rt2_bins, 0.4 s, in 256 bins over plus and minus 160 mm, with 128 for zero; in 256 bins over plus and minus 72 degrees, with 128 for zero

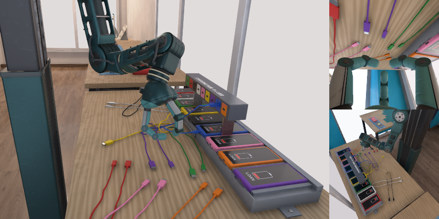R 271 -363 102, 24 -45 -86, 92 -16 34, 27, tips 0 -22 137, 19 11 136, -19 11 136. Base. Camera 61 -925 412, 29 89 -36, 95 -30 4

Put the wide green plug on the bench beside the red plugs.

0 155 92 113 120 127 83 208 128 128 128 128 128 128 128 128 128 128 128 128
